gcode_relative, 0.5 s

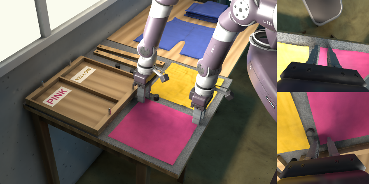R 457 -275 15, 3 4 -100, 58 82 5, 31. L 266 -145 13, 3 4 -100, 58 82 5, 31. Base. Camera 578 713 849, -8 -77 -63, -100 8 2

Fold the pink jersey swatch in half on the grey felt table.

T1 G91 G1 X-0.4 Y-0.5 Z-2.9
T2 G91 G1 X-0.2 Y0.2 Z0.5 A0.0 B0.0 C0.0 S31.1
